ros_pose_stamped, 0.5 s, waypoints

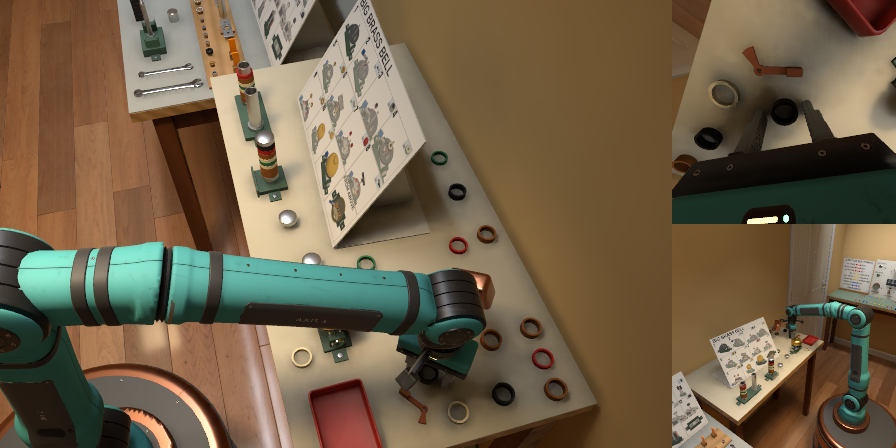R 607 -308 15, 0 0 -100, -50 87 0, 51. Camera 266 -535 959, 33 48 -81, 82 -57 0
pose: {position: {x: 0.6069, y: -0.3084, z: 0.0149}, orientation: {x: 0.257, y: -0.966, z: 0.000, w: 0.001}}
gripper: {position: 0.0505}

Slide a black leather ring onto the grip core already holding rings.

gripper: {position: 0.0233}
